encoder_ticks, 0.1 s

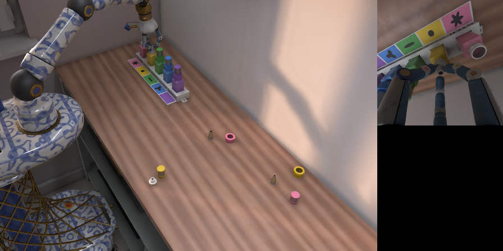R joints -22 53 -3 56 -1 65 -13, 655 216 129, 11 -1 -99, 82 57 8, 20, tips 0 -18 146, 16 9 146, -16 9 146. Torso joints 575. Base. Camera -37 -1221 1110, 39 62 -69, 85 -53 1
1793,2650,2018,2687,2037,2790,1896,20,0,-18,146,16,9,146,-16,9,146,575,0,0,2048

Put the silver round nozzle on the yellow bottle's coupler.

1804,2639,2020,2652,2037,2843,1885,26,0,-23,146,20,11,146,-20,11,146,576,0,0,2048
